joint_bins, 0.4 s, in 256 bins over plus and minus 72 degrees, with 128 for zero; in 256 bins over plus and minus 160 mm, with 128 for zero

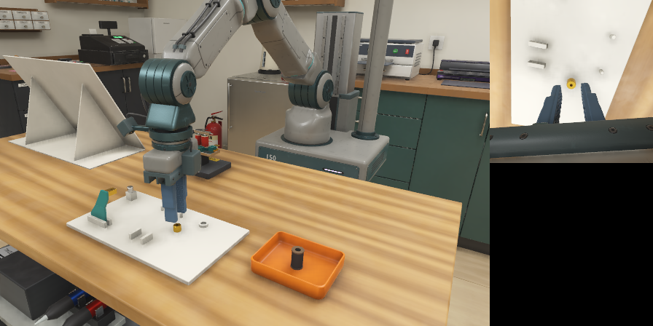R joints 6 47 13 73 -11 60 -98, 685 17 50, 0 0 -100, -96 -28 -1, 26. Torso joints 453. Base. Camera 1090 413 353, -79 -50 -36, -54 84 1

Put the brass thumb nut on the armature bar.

128 131 128 129 127 123 129 59 128 128 128 128
